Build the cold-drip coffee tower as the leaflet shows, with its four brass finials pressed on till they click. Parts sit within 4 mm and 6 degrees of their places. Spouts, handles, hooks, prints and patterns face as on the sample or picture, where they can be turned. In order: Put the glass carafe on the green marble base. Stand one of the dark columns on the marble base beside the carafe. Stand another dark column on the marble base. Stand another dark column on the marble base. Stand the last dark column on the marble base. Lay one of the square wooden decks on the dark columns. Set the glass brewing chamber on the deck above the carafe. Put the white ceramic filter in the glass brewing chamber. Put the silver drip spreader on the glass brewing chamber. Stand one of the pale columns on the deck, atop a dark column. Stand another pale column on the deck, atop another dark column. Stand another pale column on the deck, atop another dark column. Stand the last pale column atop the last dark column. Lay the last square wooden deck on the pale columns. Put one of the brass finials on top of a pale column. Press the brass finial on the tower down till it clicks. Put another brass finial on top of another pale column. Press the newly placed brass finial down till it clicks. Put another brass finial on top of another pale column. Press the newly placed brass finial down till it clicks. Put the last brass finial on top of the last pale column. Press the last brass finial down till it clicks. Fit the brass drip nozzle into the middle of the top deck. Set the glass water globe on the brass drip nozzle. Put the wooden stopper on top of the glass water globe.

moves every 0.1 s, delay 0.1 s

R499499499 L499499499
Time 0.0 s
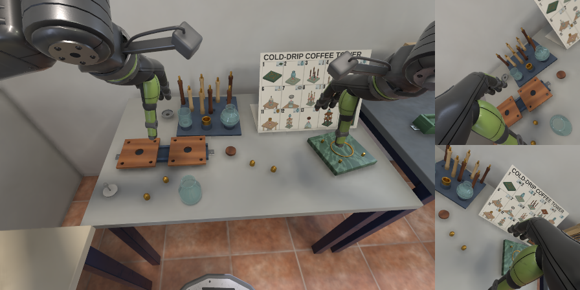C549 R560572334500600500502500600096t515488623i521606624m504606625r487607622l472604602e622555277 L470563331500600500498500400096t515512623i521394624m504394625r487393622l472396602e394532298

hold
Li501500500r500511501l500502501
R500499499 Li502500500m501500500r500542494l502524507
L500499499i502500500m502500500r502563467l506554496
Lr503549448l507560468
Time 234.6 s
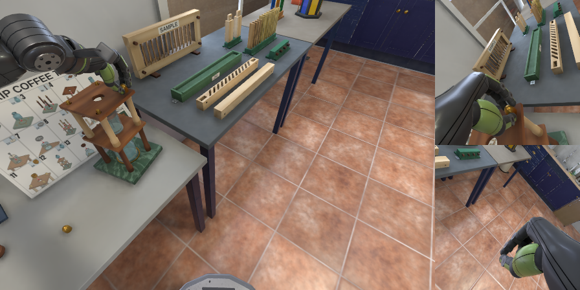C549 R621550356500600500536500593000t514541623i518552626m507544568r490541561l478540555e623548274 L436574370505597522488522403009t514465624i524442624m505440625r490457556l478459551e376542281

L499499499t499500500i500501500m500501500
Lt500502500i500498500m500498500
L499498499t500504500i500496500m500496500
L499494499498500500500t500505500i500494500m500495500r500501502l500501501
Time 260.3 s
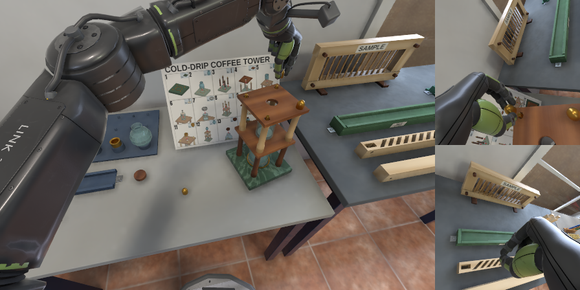C549 R620551355500600500536500593000t515541623i518552625m507544568r490541561l478540555e623548273 L541567374502600503437504423010t515465623i524441625m506439624r490457556l478458551e459533314

hold
hold
R499499499
L497498498
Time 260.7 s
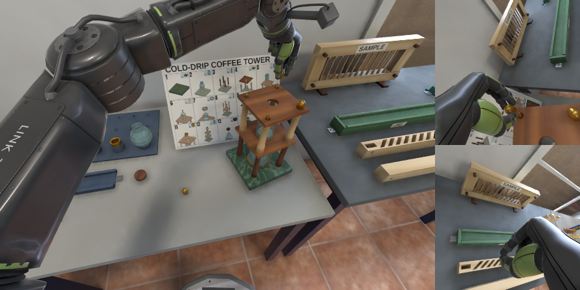C549 R620551355500600500536500593000t515541623i518552625m507544568r490541561l478540555e623548273 L541567374502600503437504422010t515465623i524441625m506439624r490457556l478458551e459533314

hold
hold
hold
hold
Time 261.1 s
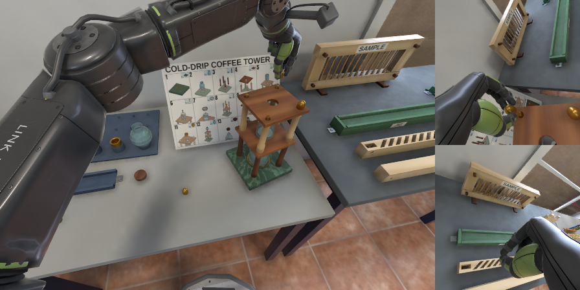C549 R620551355500600500536500593000t515541623i518552625m507544568r490541561l478540555e623548273 L540567374502600503437504422010t515465623i524441625m506439624r490457556l478458551e459532314

L498503498502500499500
L498508497504500498500
L497511498504500498500
L498511498502500498500t502485495i498509497
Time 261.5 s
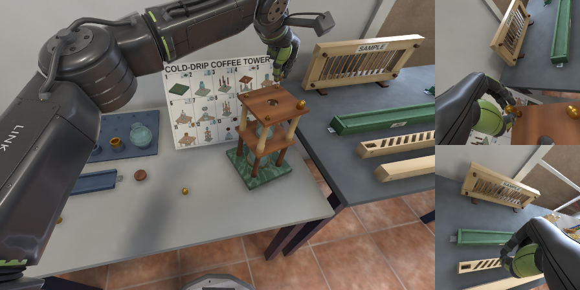C549 R620551355500600500536500593000t515541623i518552625m507544568r490541561l478540555e623548273 L540569374504600507437508423010t515465623i524441625m506439624r490457556l478458551e456533315

L499510498
L500508498
L499507498
L498507499
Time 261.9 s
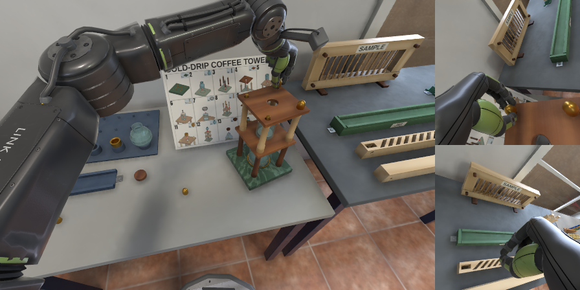C549 R620551355500600500536500593000t515541623i518552625m507544568r490541561l478540555e623548273 L540574374505600507437509423010t515465623i524441625m506440624r490457556l478458551e453536316

L498504499
hold
hold
L499500499t502488496i498507497m500506498
L499498499t500496499i499502499m500502499
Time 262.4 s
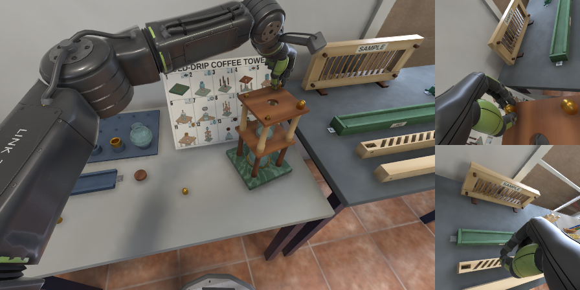C549 R620551355500600500536500593000t515541623i518552625m507544568r490541561l478540555e623548273 L540575374506600508437509423010t515465623i524441625m506439624r490457556l478458551e453537316

Lt500501500i500499500m500499500
Lt500503500i500497500m500497500
Lt500504500i500496500m500496500
hold
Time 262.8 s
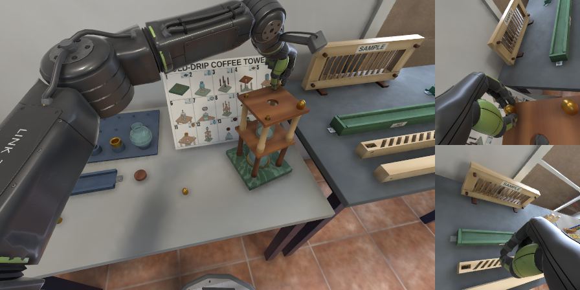C549 R620551355500600500536500593000t515541623i518552625m507544568r490541561l478540555e623548273 L540575374505600507437509423016t515468623i523437625m506436625r490457556l478458551e454537316

Lm500499500
hold
Lt500504500i500497500m500498500r500501502l500501501
Li500496500r500502504l500502504
Lt500505501m500497501r500501503l501503504
Lt500504501r500501506l501501505
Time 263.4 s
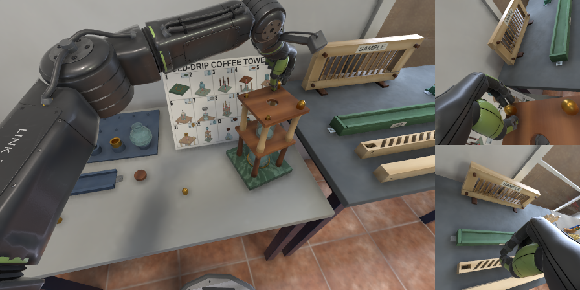C549 R620551355500600500536500593000t515541623i518552625m507544568r490541561l478540555e623548273 L540575374505600507437509423024t515472623i524433625m506433625r490459559l478460553e453537316

Lt500504501
Lr500501505l500500503
Lt500503501r500500502
Lt500503501m501500500r500500502l500500502
